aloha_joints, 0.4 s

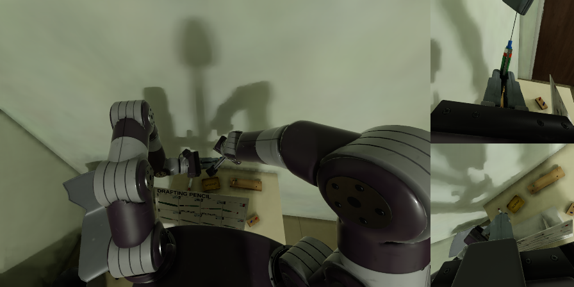R joints -39 -6 28 116 -47 17 105, 399 19 464, 52 14 -84, -32 -88 -35, 0. L joints 15 39 29 114 -83 -78 162, 413 59 363, 35 -91 -21, -92 -29 -26, 12. Torso joints 871. Base. Camera 17 10 982, 63 8 -78, 13 -99 0
[0.261, 0.687, 0.502, 1.996, -1.455, -1.359, 2.823, 0.12, -0.672, -0.113, 0.486, 2.022, -0.814, 0.301, 1.834, 0.00, 0.871, 0.000, 0.000, 0.000]

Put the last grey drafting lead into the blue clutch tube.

[0.261, 0.686, 0.503, 1.998, -1.455, -1.360, 2.821, 0.00, -0.682, -0.119, 0.618, 1.942, -0.945, 0.275, 1.976, 0.00, 0.871, 0.000, 0.000, 0.000]
